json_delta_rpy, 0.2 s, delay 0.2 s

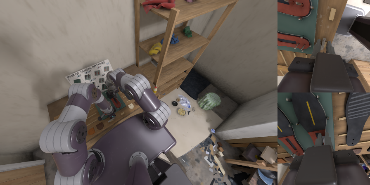R 502 -85 70, -1 0 -100, 0 -100 0, 11. L 326 27 79, 0 0 -100, -100 -3 0, 23. Base. Camera -5 -21 912, 41 -29 -86, -56 -83 1

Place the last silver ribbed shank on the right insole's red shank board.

{"right": {"grip": 0.00}}
